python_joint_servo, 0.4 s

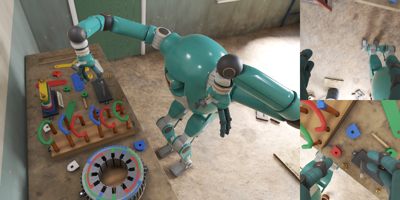R joints 125 64 -73 85 -66 97 -71, 544 -155 201, -7 17 -98, 54 -82 -18, 61, tips 0 -40 146, 12 39 147, -12 39 147. L joints 128 121 -56 130 -47 114 -41, 269 357 271, 0 0 -100, 0 -100 0, 126, tips 0 75 145, 12 -74 147, -12 -74 147. Torso joints 371. Base. Camera 739 648 846, -40 -59 -70, -85 53 3
right.servo_j([2.175, 1.124, -1.273, 1.484, -1.159, 1.690, -1.244])
right.gripper.move(0.061)
right.move_thumb(0.000, -0.040, 0.146)
right.move_index(0.012, 0.039, 0.147)
right.move_middle(-0.012, 0.039, 0.147)
left.servo_j([2.227, 2.108, -0.970, 2.270, -0.822, 1.984, -0.709])
left.gripper.move(0.126)
left.move_thumb(0.000, 0.075, 0.145)
left.move_index(0.012, -0.074, 0.147)
left.move_middle(-0.012, -0.074, 0.147)
torso.move(0.371)
base.move(0.000, 0.000, 0.000)

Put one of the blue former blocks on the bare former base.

right.servo_j([2.271, 1.029, -1.388, 1.438, -1.197, 1.684, -1.540])
left.servo_j([2.225, 2.110, -0.974, 2.273, -0.824, 1.979, -0.711])
torso.move(0.372)
